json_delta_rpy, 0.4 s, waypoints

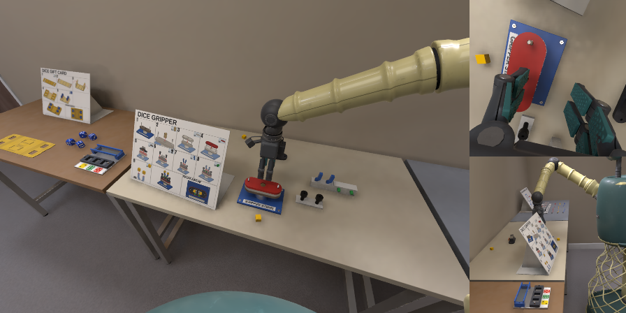R 644 -68 114, 0 0 -100, 98 -21 0, 64. Base. Camera 134 7 605, 76 7 -65, 9 -100 0

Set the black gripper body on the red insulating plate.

{"arm": {"position": {"x": 146.4, "y": -37.6, "z": -8.6}, "rotation": {"roll": 0.3, "pitch": 0.2, "yaw": 5.2}}, "base": {"forward": -0.1, "left": 0.0, "turn_left": 0.0}}
